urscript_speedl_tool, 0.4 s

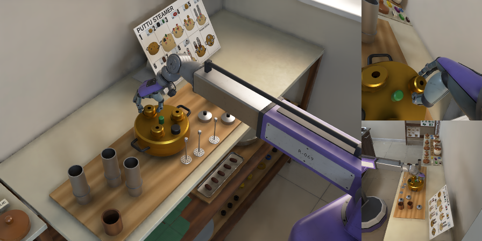R -123 1020 1074, 1 100 1, -99 1 11, 48, tips 15 16 122, 24 80 123, 7 79 123, -9 31 78, -18 32 70. Base. Camera 1148, -1 71 70, 100 1 0

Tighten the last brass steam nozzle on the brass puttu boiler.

speedl(in_tool([0.000, -0.001, 0.019, 0.00, -0.01, -0.17]), a=5)
rq_move(153)
set_thumb([0.000, -0.012, 0.001])
set_index([0.000, -0.011, 0.000])
set_middle([0.000, -0.008, 0.001])
set_ring([0.000, 0.000, 0.000])
set_little([0.000, 0.000, 0.000])
set_base([0.000, 0.000, 0.000])
